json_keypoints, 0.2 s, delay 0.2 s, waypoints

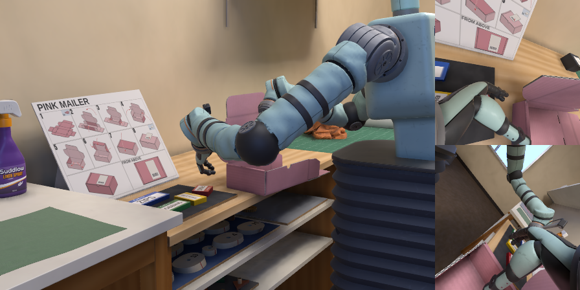R 407 65 874, 7 17 -98, -3 99 17, 81, tips 13 -10 103, 18 94 102, 4 89 105. L 483 133 854, -29 -88 -38, -77 -2 64, 79, tips 13 7 104, 18 -85 106, 4 -84 105. Base. Camera -341 1462 1196, 52 -83 -19, -85 -53 0
{"right": {"points": [398.5, 44.8, 992.0, 408.5, 15.7, 865.6, 405.4, 114.8, 882.5], "thumb": [12.7, -10.2, 103.3], "index": [17.6, 93.5, 102.0], "middle": [3.6, 88.8, 105.1]}, "left": {"points": [518.4, 238.4, 898.8, 445.5, 131.9, 885.2, 521.2, 133.8, 822.0], "thumb": [12.9, 6.6, 104.5], "index": [18.0, -84.8, 105.7], "middle": [3.9, -84.5, 105.3]}, "base": [0.0, 0.0, 0.000]}

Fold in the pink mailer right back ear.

{"right": {"points": [405.2, -58.2, 998.8, 414.6, -88.0, 872.5, 411.3, 11.2, 888.8], "thumb": [12.4, -9.9, 103.3], "index": [17.6, 88.5, 104.0], "middle": [3.6, 89.6, 105.8]}, "left": {"points": [487.5, 235.7, 942.3, 397.3, 156.0, 893.9, 485.4, 141.9, 852.7], "thumb": [13.0, 5.9, 104.7], "index": [18.0, -84.8, 105.8], "middle": [3.9, -84.7, 105.3]}, "base": [0.0, 0.9, 0.000]}
